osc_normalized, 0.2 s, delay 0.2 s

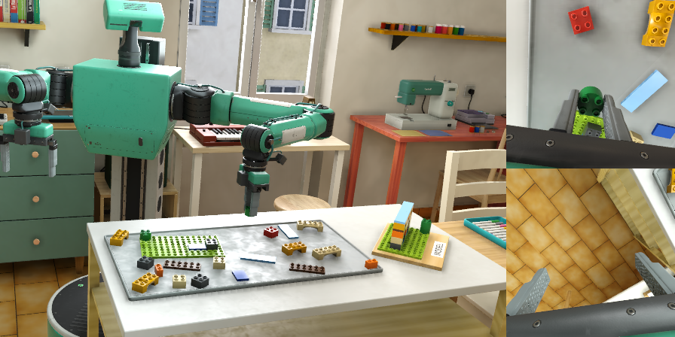R 633 -87 1000, 0 1 -100, 0 100 1, 110. L 448 478 891, 1 0 -100, 88 48 1, 30. Base. Camera 2073 569 1514, -95 -6 -29, -9 99 9

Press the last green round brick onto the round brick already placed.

[0.000, 0.000, 0.000, 0.000, 0.000, 0.000, -1.00, 0.078, -0.289, 0.015, -0.004, 0.013, -0.046, 1.00, 0.000, 0.000, 0.000]
